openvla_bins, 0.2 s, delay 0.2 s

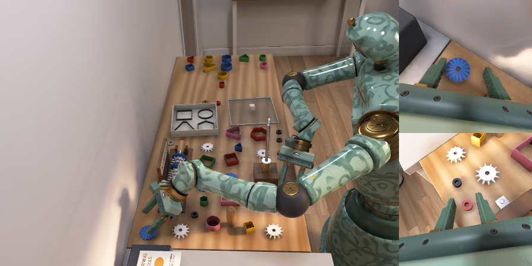R 290 173 1202, -30 95 -5, -87 -25 42, 38. L -155 266 1128, -63 71 32, -28 -59 76, 70. Base. Camera 937, -6 -79 -61

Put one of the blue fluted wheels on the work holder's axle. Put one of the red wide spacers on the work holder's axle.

129 140 132 128 128 128 88 127 141 131 127 127 129 162 128 128 128
